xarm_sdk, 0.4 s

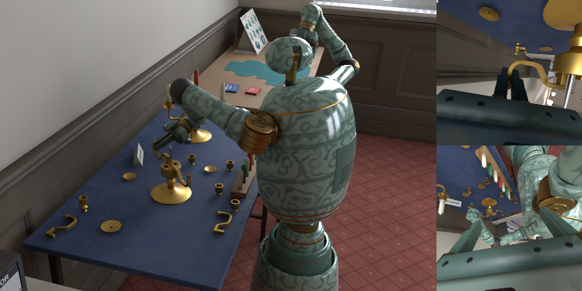R 255 -332 440, -7 65 -76, -99 -10 1, 110. L 554 205 147, 29 87 -40, -94 33 4, 8. Base. Camera -563 1432 985, 50 -74 -45, -82 -57 3
right.set_servo_cartesian([254.8, -332.5, 440.1, 179.4, 40.8, -84.7])
right.set_gripper_position(850)
left.set_servo_cartesian([554.1, 204.5, 147.1, 174.3, 66.1, -114.6])
left.set_gripper_position(64)
base.move(0.0, 0.0, 0.0)

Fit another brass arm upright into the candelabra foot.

right.set_servo_cartesian([254.6, -332.2, 440.3, 179.4, 40.8, -84.6])
left.set_servo_cartesian([553.3, 204.3, 138.1, 174.6, 66.0, -114.2])
left.set_gripper_position(0)
base.move(-0.1, 0.1, 0.0)
